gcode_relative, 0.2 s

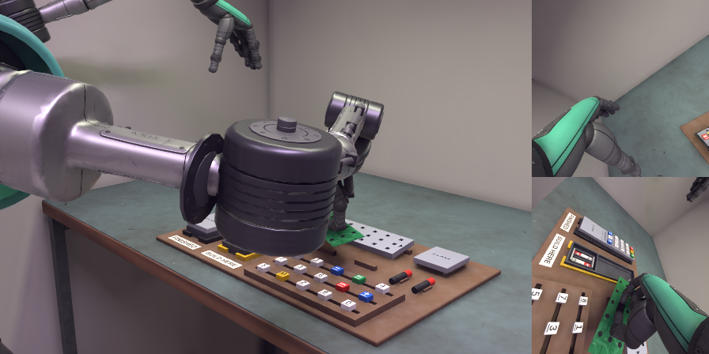R 569 -238 55, 14 -7 -99, 45 89 0, 8, tips 18 30 106, 18 61 108, 6 45 67, -10 41 59, -21 40 54. L 701 126 280, 0 0 -100, -100 0 0, 96, tips 15 12 123, 21 -106 124, 4 -106 125, -13 -107 122, -28 -104 102. Base. Camera -118 -800 378, 67 69 -26, 71 -70 -1

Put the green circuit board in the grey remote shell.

T1 G91 G1 X6.2 Y22.2 Z0.3 A0.9 B1.6 C-12.7 S4.3
